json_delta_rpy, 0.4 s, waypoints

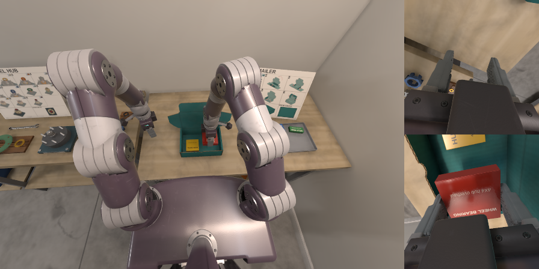R 406 -69 959, 1 0 -100, 100 -1 1, 84. L 426 227 1031, -1 0 -100, -95 -31 1, 56. Base. Camera 10 -4 1676, 50 -3 -87, -6 -100 0

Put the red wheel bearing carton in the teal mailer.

{"right": {"position": {"x": 0.6, "y": 0.0, "z": -62.4}, "rotation": {"roll": -0.1, "pitch": 0.0, "yaw": 0.0}, "grip": 0.84}, "left": {"position": {"x": 0.2, "y": 0.7, "z": -0.3}, "rotation": {"roll": 0.1, "pitch": 0.0, "yaw": 0.0}}, "base": {"forward": 0.1, "left": -0.1, "turn_left": 0.0}}
